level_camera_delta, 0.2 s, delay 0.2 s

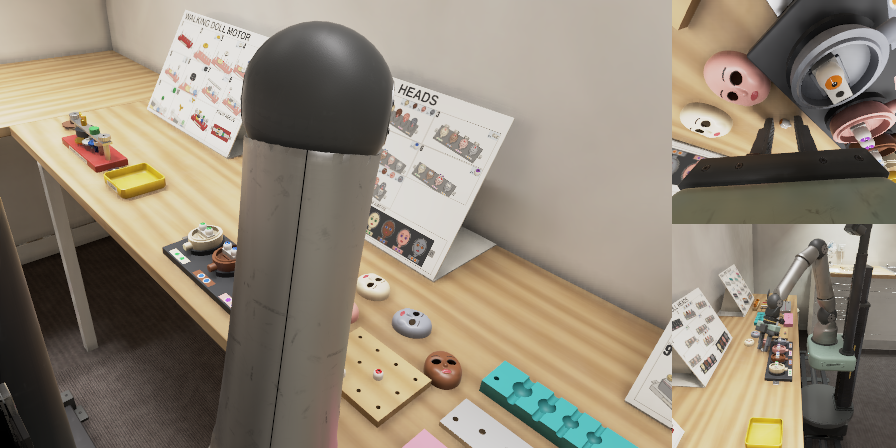R -13 542 717, -6 92 40, -99 0 -14, 28. Base. Camera 558, 3 52 86, 100 -5 0

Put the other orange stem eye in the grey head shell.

R502500500504436501500
